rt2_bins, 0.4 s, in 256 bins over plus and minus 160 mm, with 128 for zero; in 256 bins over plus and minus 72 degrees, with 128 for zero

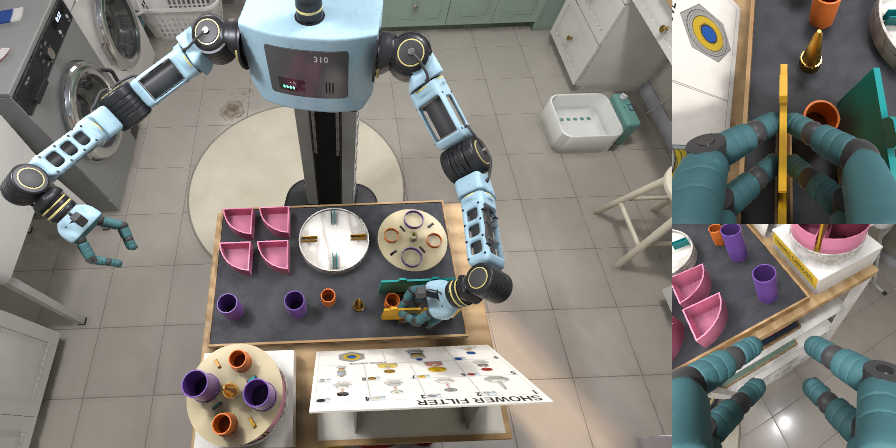R 594 -338 215, 25 66 -71, 93 -36 0, 30, tips 19 -23 131, 19 23 131, -19 23 131, -19 -23 131. L 590 311 87, 11 -59 -80, -98 -18 0, 0, tips 19 7 130, 19 -8 131, -19 -8 131, -19 7 131. Base. Camera 886 197 1034, -47 -8 -88, -15 99 -1

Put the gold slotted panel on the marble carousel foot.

0 128 128 128 128 128 128 187 128 128 128 128 128 128 128 128 128 128 128 128 125 124 190 128 128 128 255 128 128 128 128 128 128 128 128 128 128 128 128 128 128 128
